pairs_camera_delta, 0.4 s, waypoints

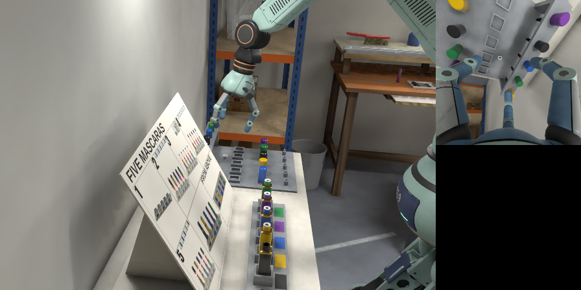R 30 -68 1220, -25 89 37, -95 -30 9, 89, tips 0 -57 147, 43 25 147, -43 25 147. Base. Camera 559, 4 -91 -41

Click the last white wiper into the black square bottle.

position x=-1 y=-3 z=+14 rotation rx=+3.5 ry=-2.3 rz=-6.3 grip=-33 thumb thumb_x=+0 thumb_y=+16 thumb_z=+0 index index_x=-17 index_y=-9 index_z=+0 middle middle_x=+17 middle_y=-9 middle_z=+0 | base forward=+0 left=+0 turn_left=+0.0
